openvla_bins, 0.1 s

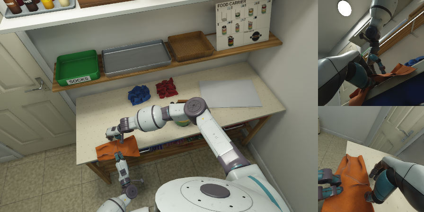R -306 238 1309, 3 58 81, -96 -21 19, 52, tips 21 22 153, 29 94 155, 6 95 155. L -269 331 1249, -38 -46 80, 19 81 56, 0, tips 20 -47 154, 27 -65 155, 6 -63 154. Base. Camera 2036, -2 -58 -81

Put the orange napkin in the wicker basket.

128 130 131 128 128 128 112 128 128 128 128 128 128 128 128 128 128 127 128 128 128 128 0 128 128 128 128 128 128 128 128 128 128 128 128
